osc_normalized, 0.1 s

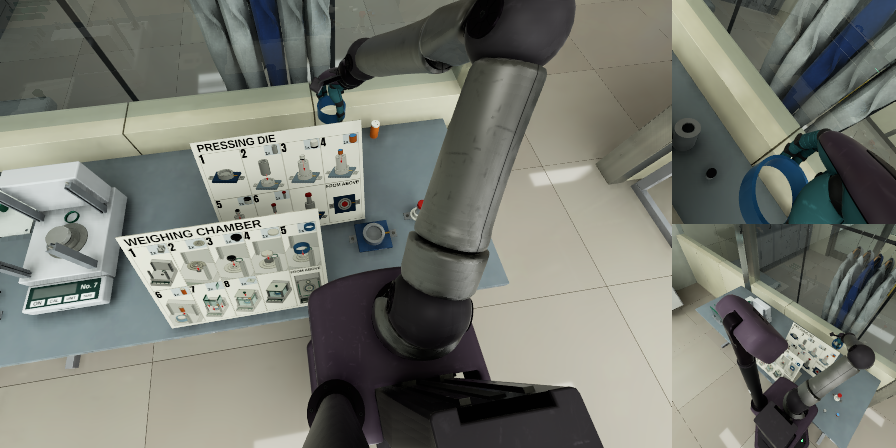R 650 54 218, -1 0 -100, 92 38 -1, 73, tips 15 2 124, 23 90 125, 6 90 125, -10 42 56, -22 42 51. Base. Camera 3 144 846, 42 -7 -91, -16 -99 0

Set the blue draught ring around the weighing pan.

[-0.011, 0.048, 0.026, -0.002, -0.011, -0.114, -0.22, 0.000, 0.000, 0.000, 0.000, 0.000, 0.000, 0.000, 0.000, 0.000, 0.000, 0.000, 0.000, 0.000, 0.000, 0.000, 0.000, 0.000, 0.000]
